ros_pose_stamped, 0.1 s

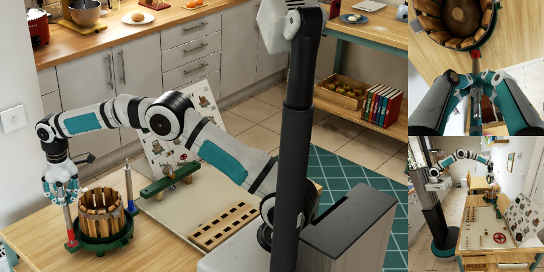R 722 229 233, 0 0 -100, -29 96 0, 14, tips 0 -14 146, 14 -5 146, 9 13 146, -9 12 146, -14 -4 146. Base. Camera -493 864 1251, 60 -61 -52, -72 -70 0
pose: {position: {x: 0.7225, y: 0.2288, z: 0.2331}, orientation: {x: 0.146, y: -0.989, z: 0.001, w: 0.003}}
gripper: {position: 0.0137}
thumb: {thumb_x: 0.0000, thumb_y: -0.0136, thumb_z: 0.1462}
index: {index_x: 0.0137, index_y: -0.0046, index_z: 0.1465}
middle: {middle_x: 0.0090, middle_y: 0.0127, middle_z: 0.1461}
ring: {ring_x: -0.0092, ring_y: 0.0123, ring_z: 0.1463}
little: {little_x: -0.0138, little_y: -0.0042, little_z: 0.1457}
base: {forward: 0.0000, left: 0.0000, turn_left: 0.000}

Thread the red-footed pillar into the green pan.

pose: {position: {x: 0.7233, y: 0.2278, z: 0.2298}, orientation: {x: 0.146, y: -0.989, z: 0.002, w: 0.003}}
gripper: {position: 0.0000}
thumb: {thumb_x: -0.0010, thumb_y: 0.0074, thumb_z: 0.1321}
index: {index_x: -0.0143, index_y: 0.0035, index_z: 0.1255}
middle: {middle_x: -0.0081, middle_y: -0.0122, middle_z: 0.1251}
ring: {ring_x: 0.0097, ring_y: -0.0117, ring_z: 0.1243}
little: {little_x: 0.0103, little_y: 0.0047, little_z: 0.1286}
base: {forward: -0.0001, left: -0.0001, turn_left: 0.000}
